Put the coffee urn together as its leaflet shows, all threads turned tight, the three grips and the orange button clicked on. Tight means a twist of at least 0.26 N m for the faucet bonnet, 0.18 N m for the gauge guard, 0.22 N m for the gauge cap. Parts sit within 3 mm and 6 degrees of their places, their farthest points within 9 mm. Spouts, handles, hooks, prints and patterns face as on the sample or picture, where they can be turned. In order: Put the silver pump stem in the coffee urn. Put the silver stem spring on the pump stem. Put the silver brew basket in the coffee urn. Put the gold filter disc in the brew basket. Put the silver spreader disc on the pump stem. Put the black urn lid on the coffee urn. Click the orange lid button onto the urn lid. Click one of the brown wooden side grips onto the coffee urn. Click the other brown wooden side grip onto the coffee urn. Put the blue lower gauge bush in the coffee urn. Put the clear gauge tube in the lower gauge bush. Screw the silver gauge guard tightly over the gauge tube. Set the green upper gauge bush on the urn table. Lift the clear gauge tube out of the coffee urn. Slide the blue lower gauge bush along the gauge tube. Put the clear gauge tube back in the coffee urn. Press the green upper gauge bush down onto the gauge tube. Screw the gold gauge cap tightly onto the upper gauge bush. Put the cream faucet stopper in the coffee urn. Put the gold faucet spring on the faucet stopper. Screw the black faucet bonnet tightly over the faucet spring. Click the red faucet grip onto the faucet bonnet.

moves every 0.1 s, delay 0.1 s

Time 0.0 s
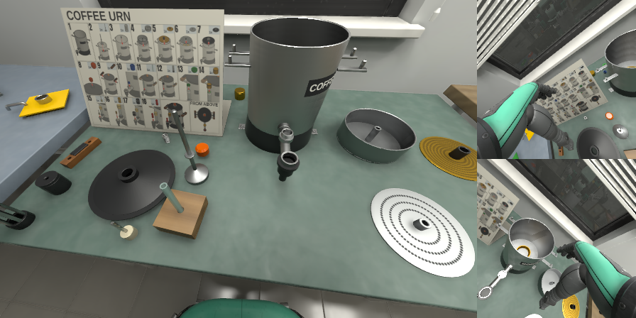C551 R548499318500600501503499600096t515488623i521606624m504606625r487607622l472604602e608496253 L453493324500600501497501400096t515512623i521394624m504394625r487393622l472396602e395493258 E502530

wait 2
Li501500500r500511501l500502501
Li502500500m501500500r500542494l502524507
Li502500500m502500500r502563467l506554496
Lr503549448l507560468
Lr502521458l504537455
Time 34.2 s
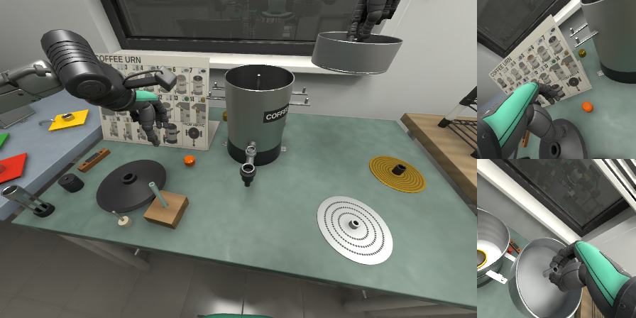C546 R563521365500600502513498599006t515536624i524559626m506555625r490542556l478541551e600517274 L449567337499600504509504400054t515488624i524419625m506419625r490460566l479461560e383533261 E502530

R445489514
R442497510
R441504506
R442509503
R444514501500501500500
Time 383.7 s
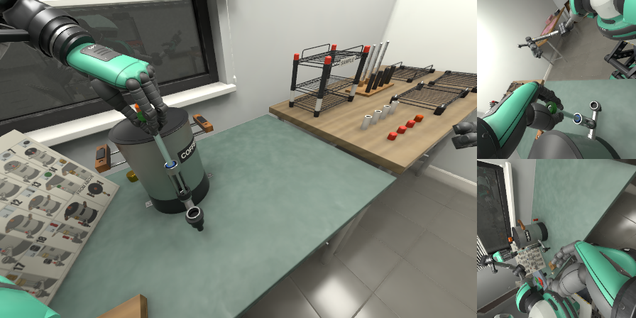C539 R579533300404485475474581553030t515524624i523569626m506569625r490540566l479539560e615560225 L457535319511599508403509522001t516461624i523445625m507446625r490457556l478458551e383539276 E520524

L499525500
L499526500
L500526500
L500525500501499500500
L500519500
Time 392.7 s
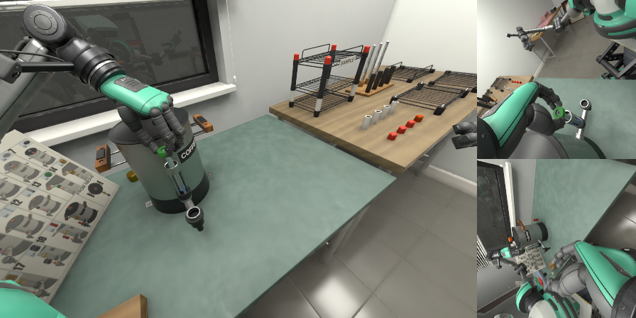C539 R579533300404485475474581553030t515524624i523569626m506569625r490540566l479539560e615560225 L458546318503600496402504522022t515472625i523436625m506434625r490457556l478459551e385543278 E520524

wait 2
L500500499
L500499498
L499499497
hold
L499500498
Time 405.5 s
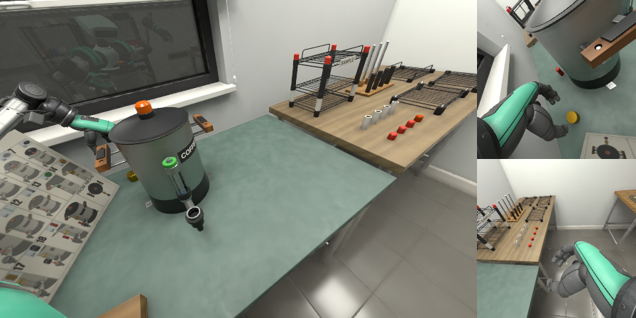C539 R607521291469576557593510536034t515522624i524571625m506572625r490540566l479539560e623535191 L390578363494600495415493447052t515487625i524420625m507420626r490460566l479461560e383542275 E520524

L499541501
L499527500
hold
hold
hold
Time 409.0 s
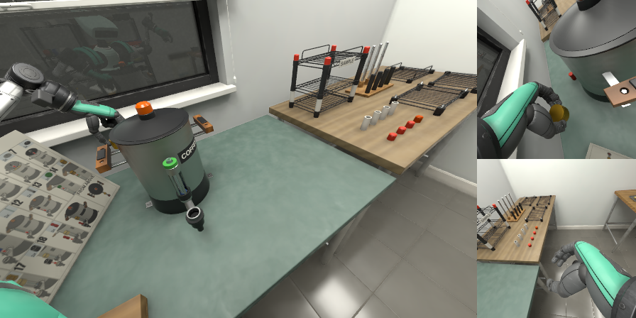C539 R607522291469576557593511536034t515522624i524571625m506572625r490540566l479539560e623535191 L396563366495600495428493431031t515478624i524433625m506431625r490457556l478458551e383540276 E520524

L511480501500495500500i499508498m500509497
hold
Lt501486497i499507498m500508497
Lt501489498i499506499m499506498
hold
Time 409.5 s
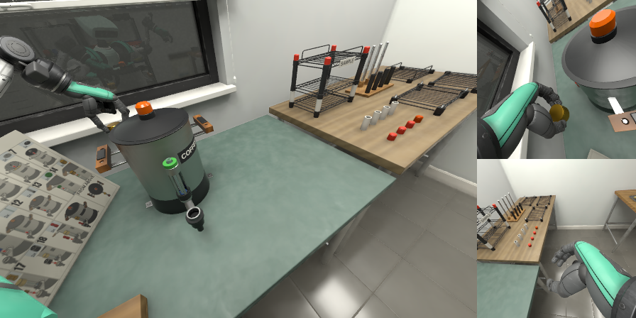C539 R607522291469576557593511536034t515522624i524571625m506572625r490540566l479539560e623535190 L401553366496600495433494426031t515477624i524433625m507431625r490457556l478458551e385540278 E520524

hold
Lm500506498 B500497504
B501492512
L501499499 B502485523
L502498499 B503479532
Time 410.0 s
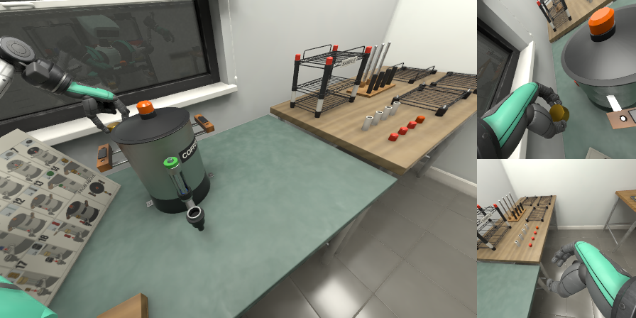C539 R607522291469576557593510536034t515522624i524571625m506572625r490540566l479539560e623535190 L401554366496600495433494426031t515478624i524433626m506431625r490457556l478458551e385540278 E520524

B504473541
R501500500 B506468549
B507463557
B508459564
B508455570
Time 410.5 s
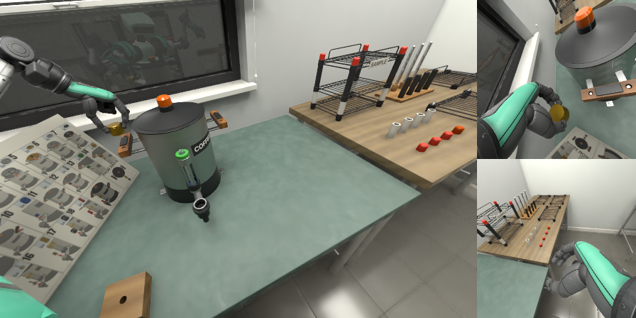C539 R607522291469576557593510536034t515522624i524571625m506572625r490540566l479539560e623535191 L401554366496600496433494426031t515478624i524433626m506431625r490457556l478458551e385540278 E520524

B509451576
B510448580
B511445584
B512444586
B512443588
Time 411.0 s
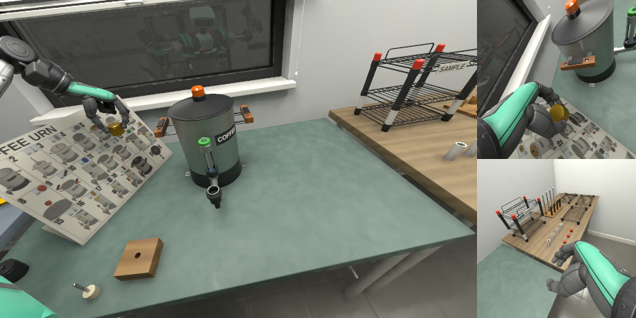C539 R607522291469576557593510536034t515522624i524571625m506572625r490540566l479539560e623535191 L401553366496600496433494426031t515478624i524433626m506431625r490457556l478458551e385540278 E520524

B512443589
B511443588
B511444586
B511446583
B510449580
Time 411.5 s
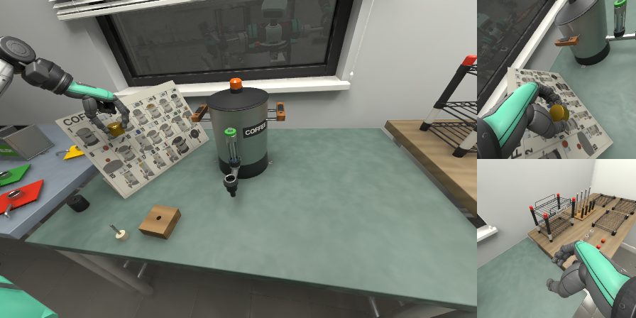C539 R607522291469576557593511536034t515522624i524571625m506572625r490540566l479539560e623535191 L401553366496600496433494426031t515478624i524433626m506431625r490457556l478458551e385540278 E520524

B509452575
B508455569
B508459562
B507464555
B505470547
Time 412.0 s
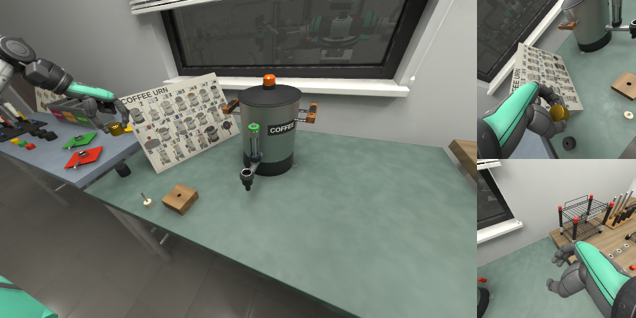C539 R607522291469576557593511536034t515522624i524571625m506572625r490540566l479539560e623535191 L401553366496600496433494426031t515478624i524433626m506431625r490457556l478458551e385540278 E520524

B504475539
B503481530
B502486521
B500493511
hold
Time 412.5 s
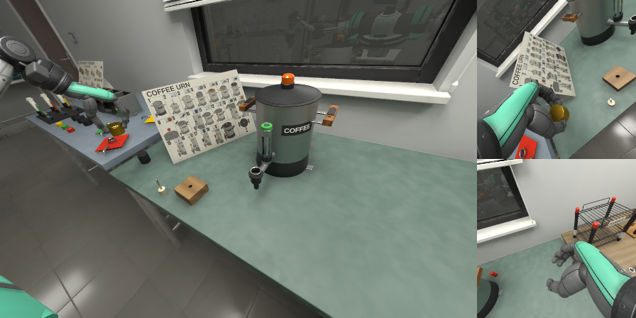C539 R607522291469576557593511536034t515522624i524571625m506572625r490540566l479539560e623535191 L401553366496600496433494426031t515478624i524433626m506431625r490457556l478458551e385540278 E520524

Lt500489498
hold
hold
hold
hold
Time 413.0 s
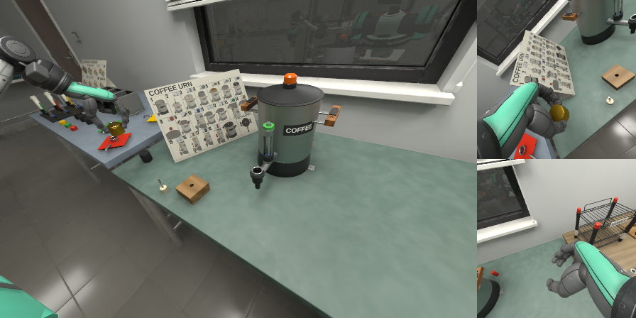C539 R607522291469576557593511536034t515522624i524571625m506572625r490540566l479539560e623535191 L401554366496600495433494426031t515478624i524433626m506431625r490457556l478458551e385540278 E520524

hold
L502499500500499500500
L514498499500495500500
L528496497500490500500
L540494495500484500500
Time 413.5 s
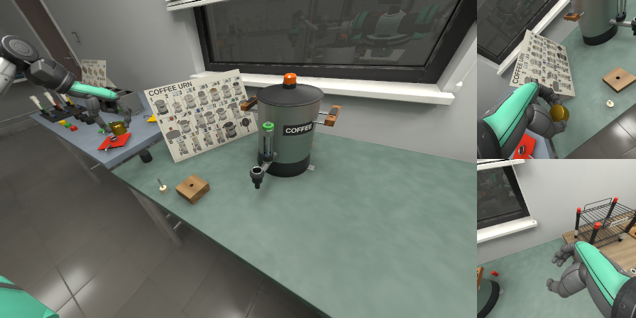C539 R607522291469576557593511536034t515522624i524571625m506572625r490540566l479539560e623535191 L404553366496600495437494423031t515478624i524433626m506431625r490457556l478458551e385540278 E520524

L546492494500481500500
L549492494500480500500t500487497m501507497
L550491494500480500500t500485497i499507498m500508497
L551491494499480500500t501483496i499508498m500509497
L552490494499480500500
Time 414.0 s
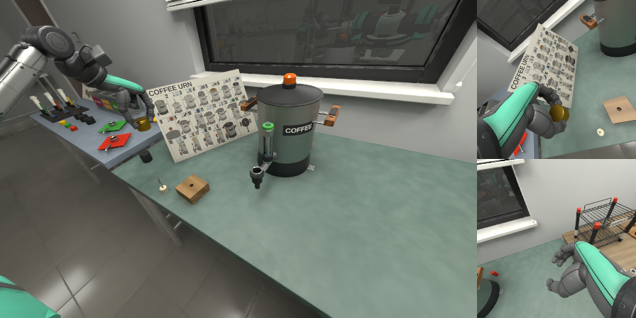C539 R607522291469576557593511536034t515522624i524571625m506572625r490540566l479539560e623535191 L428550363498600495465494407031t514478624i524433625m506431625r490457556l478458551e385541278 E520524

L552490493500479500500
L553490493500479500500
L554490492500480500500
L555490492500480500500e537495531
L554491492500479500500e535483527
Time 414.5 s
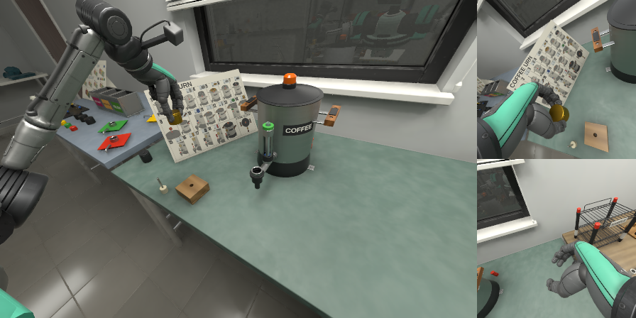C539 R607522291469576557593511536034t515522624i524571625m506572625r490540566l479539560e623535191 L454545360500600494500494400031t514478624i524433625m506431625r490457556l478458551e399545293 E520524

L553491492500479500500e535475524
L552492492500480500500e538472522
L552493493500480500500e538464518
L552494493500480500500e539456513
L550494493500479500500e539452507
